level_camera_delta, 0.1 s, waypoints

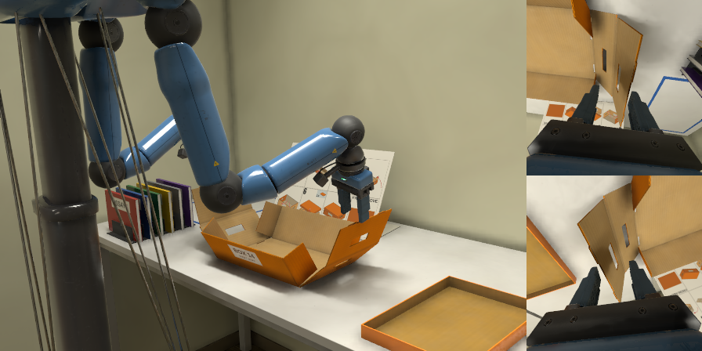R 208 411 1354, 10 95 29, -62 -17 77, 50. L -166 400 1747, 27 95 14, -61 5 79, 50. Base. Camera 617, -1 22 98, 100 5 0

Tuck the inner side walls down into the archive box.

R495491460499541496540 L551492497525546511492 B500500500
